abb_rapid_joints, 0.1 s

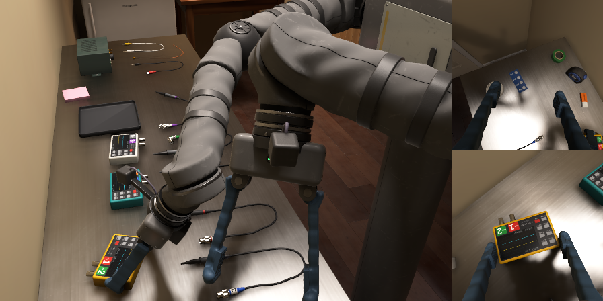R joints 86 -8 -108 52 -143 98 77, 688 16 884, 41 -34 -85, -65 -76 0, 113. L joints 101 46 -89 105 -159 133 55, 584 311 1094, 32 38 -87, 76 -65 0, 98. Camera 750 601 1490, -33 -77 -55, -92 40 -1
T_ROB_R: MoveAbsJ [86.4,-8.2,-108.3,51.8,-143.3,97.5,77.2], vmax, fine, tool0;
T_ROB_R: g_MoveTo 113.0;
T_ROB_L: MoveAbsJ [100.8,46.3,-89.2,105.3,-158.9,133.2,54.6], vmax, fine, tool0;
T_ROB_L: g_MoveTo 98.0;

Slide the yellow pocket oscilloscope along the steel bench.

T_ROB_R: g_MoveTo 124.0;
